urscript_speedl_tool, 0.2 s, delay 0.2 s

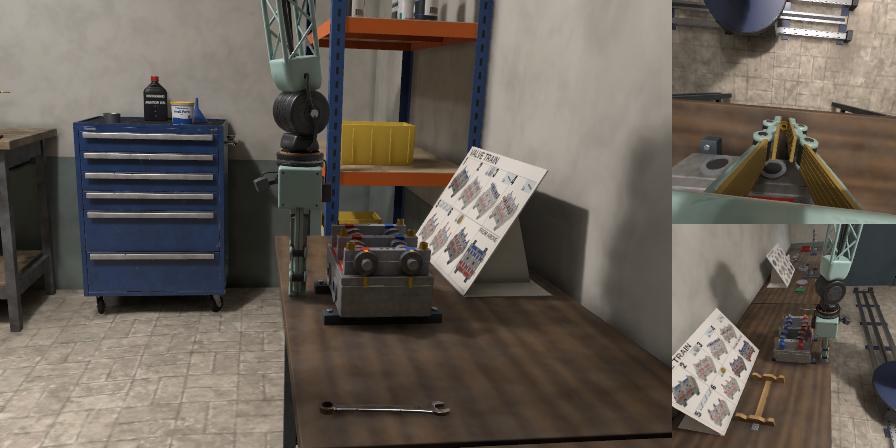R -63 401 1160, 0 100 0, -7 0 100, 12. Base. Camera 427, 1 23 97, 100 -3 0

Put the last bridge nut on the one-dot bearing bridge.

speedl(in_tool([0.000, 0.000, -0.045, 0.00, 0.00, 0.00]), a=5)
rq_move(255)
set_base([0.000, 0.000, 0.00])
